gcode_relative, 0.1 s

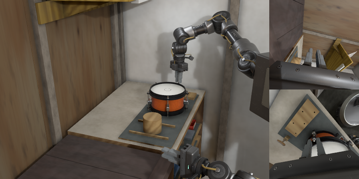R 190 -732 153, 0 0 -100, -24 97 0, 16. L 618 -36 189, 51 -86 -2, 1 -1 100, 14. Camera 1016 764 821, -31 -87 -39, -94 35 -3

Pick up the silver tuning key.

T1 G91 G1 X5.1 Y-16.3 Z4.1 A-0.4 B0.2 C2.3 S16.3
